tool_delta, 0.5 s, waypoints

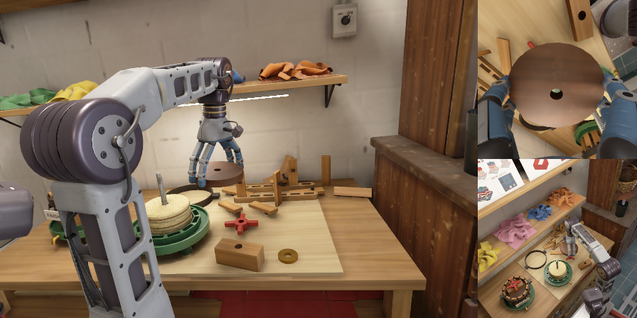R -85 255 698, -9 100 2, -66 -4 -75, 125, tips 19 -72 146, 18 69 147, -18 68 147, -18 -72 146. Base. Camera 458, -3 31 95, 99 11 0

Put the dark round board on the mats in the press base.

R378606478502510450485t499544503i501428493m501429492r501573494
